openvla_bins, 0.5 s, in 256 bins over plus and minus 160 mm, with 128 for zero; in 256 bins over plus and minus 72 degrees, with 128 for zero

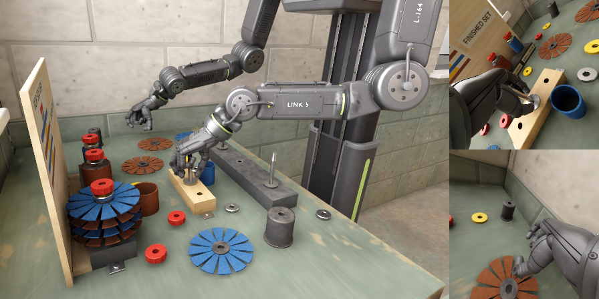R -287 -64 928, -16 98 9, -92 -18 35, 25, tips 13 13 91, 13 65 91, 5 36 62, -8 34 55, -18 33 50. L -79 53 643, -11 92 39, 99 8 8, 21, tips 13 -22 104, 20 -56 105, 5 -56 105, -8 -34 56, -18 -33 50. Base. Camera 358, 4 -92 -39

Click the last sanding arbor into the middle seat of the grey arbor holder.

128 128 128 128 128 128 79 128 128 128 128 128 128 128 128 128 128 128 128 128 128 128 128 128 128 128 128 128 25 128 123 128 128 136 128 128 134 128 128 128 128 128 128 128 128 128 128
